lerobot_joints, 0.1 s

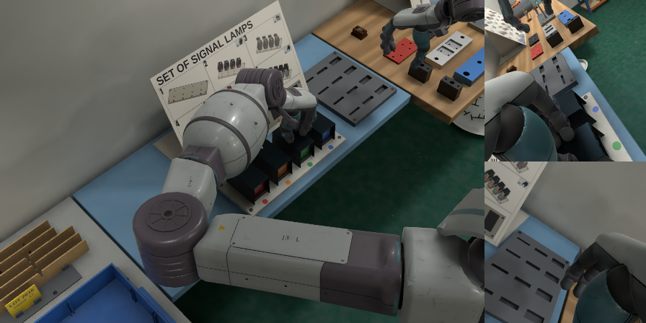R joints 158 85 -142 130 55 -56 56, 590 -395 161, 0 0 -100, 100 -2 0, 62, tips 22 17 153, 30 99 154, 6 99 155. L joints 109 36 -96 104 98 -47 -29, 644 -47 90, 1 0 -100, 0 100 0, 18, tips 21 -39 153, 30 -77 154, 6 -77 155. Torso joints 442. Base. Camera 62 722 1173, 44 -44 -78, -71 -71 0
{"right_j1.pos": 158.1, "right_j2.pos": 85.3, "right_j3.pos": -141.7, "right_j4.pos": 129.7, "right_j5.pos": 55.2, "right_j6.pos": -55.7, "right_j7.pos": 56.2, "right_grip.pos": 52, "right_thumb_x.pos": 21.6, "right_thumb_y.pos": 16.5, "right_thumb_z.pos": 153.2, "right_index_x.pos": 30.0, "right_index_y.pos": 98.6, "right_index_z.pos": 154.3, "right_middle_x.pos": 5.6, "right_middle_y.pos": 99.0, "right_middle_z.pos": 154.8, "left_j1.pos": 108.7, "left_j2.pos": 35.9, "left_j3.pos": -95.7, "left_j4.pos": 103.6, "left_j5.pos": 98.0, "left_j6.pos": -47.4, "left_j7.pos": -29.3, "left_grip.pos": 15, "left_thumb_x.pos": 20.7, "left_thumb_y.pos": -38.8, "left_thumb_z.pos": 152.8, "left_index_x.pos": 29.7, "left_index_y.pos": -77.2, "left_index_z.pos": 154.3, "left_middle_x.pos": 5.7, "left_middle_y.pos": -77.1, "left_middle_z.pos": 154.6, "t1.pos": 442.1, "forward.pos": 0.0, "left.pos": 0.0, "turn_left.pos": 0.0}

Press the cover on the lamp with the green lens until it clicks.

{"right_j1.pos": 158.2, "right_j2.pos": 85.3, "right_j3.pos": -141.6, "right_j4.pos": 129.7, "right_j5.pos": 55.3, "right_j6.pos": -55.8, "right_j7.pos": 56.2, "right_grip.pos": 52, "right_thumb_x.pos": 21.6, "right_thumb_y.pos": 16.7, "right_thumb_z.pos": 153.2, "right_index_x.pos": 30.0, "right_index_y.pos": 98.8, "right_index_z.pos": 154.3, "right_middle_x.pos": 5.7, "right_middle_y.pos": 99.0, "right_middle_z.pos": 154.7, "left_j1.pos": 108.8, "left_j2.pos": 36.6, "left_j3.pos": -95.6, "left_j4.pos": 104.2, "left_j5.pos": 98.5, "left_j6.pos": -47.3, "left_j7.pos": -29.7, "left_grip.pos": 18, "left_thumb_x.pos": 21.7, "left_thumb_y.pos": -36.8, "left_thumb_z.pos": 153.8, "left_index_x.pos": 29.7, "left_index_y.pos": -79.2, "left_index_z.pos": 155.3, "left_middle_x.pos": 5.7, "left_middle_y.pos": -79.1, "left_middle_z.pos": 154.6, "t1.pos": 441.4, "forward.pos": -0.1, "left.pos": 0.0, "turn_left.pos": 0.0}
